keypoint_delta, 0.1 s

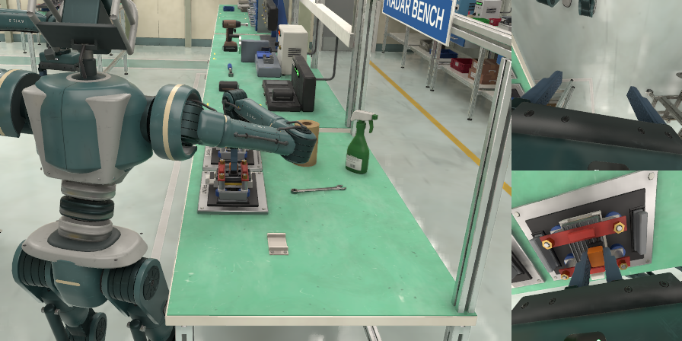R -46 662 1608, 0 100 0, 4 0 -100, 22. L -565 457 1639, 0 100 0, -97 0 22, 110. Base. Camera 1619, 1 39 92, 100 -3 0

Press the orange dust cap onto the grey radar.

R501507501500500477498500522 B500500500
